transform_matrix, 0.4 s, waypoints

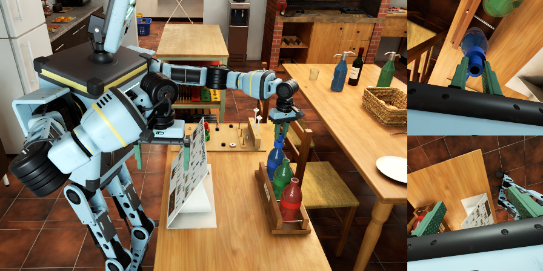R 421 -299 444, 0 -1 -100, -94 -34 0, 110. L 641 316 252, 1 -1 -100, -76 -65 0, 24. Base. Camera 771 -914 941, -31 81 -50, 93 37 2
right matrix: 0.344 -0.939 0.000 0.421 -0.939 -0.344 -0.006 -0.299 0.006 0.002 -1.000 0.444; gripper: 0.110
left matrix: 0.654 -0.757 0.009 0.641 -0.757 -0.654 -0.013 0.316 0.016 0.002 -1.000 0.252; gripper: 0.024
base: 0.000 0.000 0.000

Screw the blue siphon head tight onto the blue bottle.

right matrix: 0.344 -0.939 0.001 0.420 -0.939 -0.344 -0.007 -0.298 0.007 0.001 -1.000 0.445
left matrix: -0.140 -0.990 0.007 0.639 -0.990 0.140 -0.004 0.319 0.003 -0.008 -1.000 0.251; gripper: 0.000
